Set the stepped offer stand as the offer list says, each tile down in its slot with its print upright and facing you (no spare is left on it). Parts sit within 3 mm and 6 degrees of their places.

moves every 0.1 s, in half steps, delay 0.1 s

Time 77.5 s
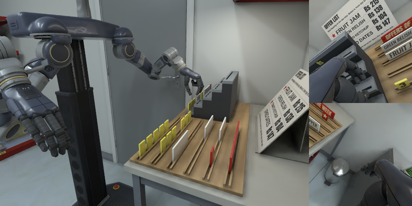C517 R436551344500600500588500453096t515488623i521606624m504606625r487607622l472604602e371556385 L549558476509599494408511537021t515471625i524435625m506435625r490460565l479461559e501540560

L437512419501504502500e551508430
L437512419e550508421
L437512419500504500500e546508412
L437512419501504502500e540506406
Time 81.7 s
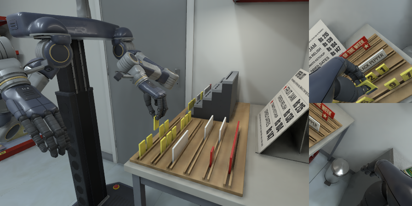C517 R436551344500600500588500453096t515488623i521606624m504606625r487607622l472604602e371556385 L501560411506600496412507548002t515460624i524444625m506444625r490460560l479461554e517539486

L546462561r500499498l500499498e521492553
L559480579e520504584
L564492587500498500500r500499498l500499499e515512602
L564498587e506514607
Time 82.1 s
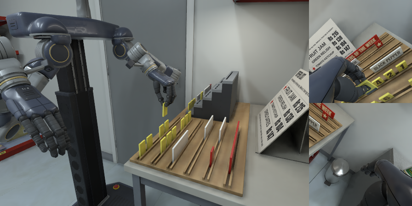C517 R436551344500600500588500453096t515488623i521606624m504606625r487607622l472604602e371556385 L511553425506600496412507547002t515460624i524444625m506444625r490459557l478460552e522537497

L563500585e495514612
L563500585r499499499l500499499e483512612
L564500587e473512611
L564502587e465512605
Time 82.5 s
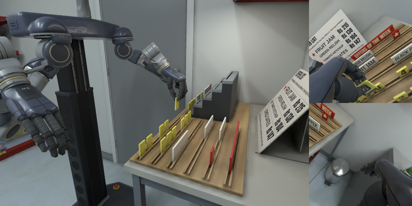C517 R436551344500600500588500453096t515488623i521606624m504606625r487607622l472604602e371556385 L526553444506600496412507547002t515460624i524444625m506444625r490458556l478458551e521540522

L564500587e456510596
L563500585e451508588
L563500585e448506578
L564500587e448506568
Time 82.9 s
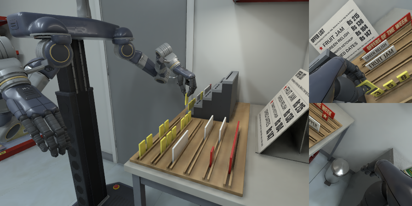C517 R436551344500600500588500453096t515488623i521606624m504606625r487607622l472604602e371556385 L540554463506600496412507547002t515460624i524444625m506444625r490457556l478458551e512543544

L564500587499498498500e450504555
L563502585e454500548
L560506580
L556508574
